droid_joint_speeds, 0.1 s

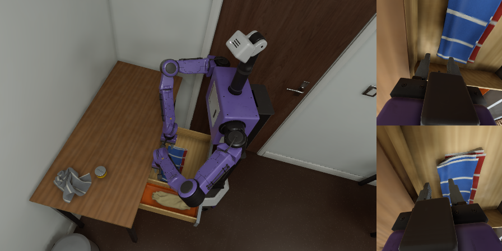R joints 96 -5 41 100 76 46 15, 337 13 81, -1 1 -100, -97 26 1, 45. L joints 75 48 63 110 -95 -70 -15, 385 189 80, -1 0 -100, -97 26 1, 45. Torso joints 843. Base. Camera 428 724 1365, -15 -56 -82, -99 6 14

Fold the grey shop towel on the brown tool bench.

[0.34, 0.20, 0.21, 0.33, 0.18, 0.17, -0.16, 0.52, 0.38, 0.06, -0.03, 0.24, 0.51, -0.41, 0.12, 0.53, 0.000, 0.000, 0.000, 0.00]
